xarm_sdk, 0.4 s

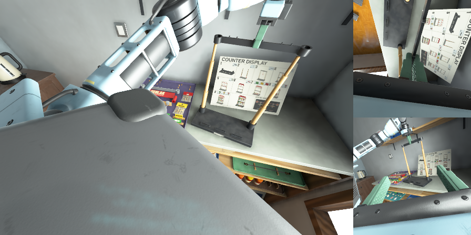R 362 -366 293, 40 90 18, 91 -40 -1, 101. L 622 259 425, 15 5 -99, 91 37 16, 4. Base. Head 50 47. Camera 85 61 577, 43 52 -74, 77 -64 0
right.set_servo_cartesian([361.9, -365.9, 293.4, -1.8, -79.3, -112.1])
right.set_gripper_position(780)
left.set_servo_cartesian([622.5, 259.4, 425.3, 170.9, 0.5, 112.2])
left.set_gripper_position(34)
base.move(0.0, 0.0, 0.0)
head.move(50.1, 47.4)

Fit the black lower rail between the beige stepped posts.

right.set_servo_cartesian([361.7, -365.8, 293.5, -1.7, -79.3, -112.2])
left.set_servo_cartesian([619.9, 259.1, 419.9, 170.0, 0.0, 112.7])
left.set_gripper_position(0)
base.move(0.1, 0.2, 0.0)
head.move(49.9, 47.4)
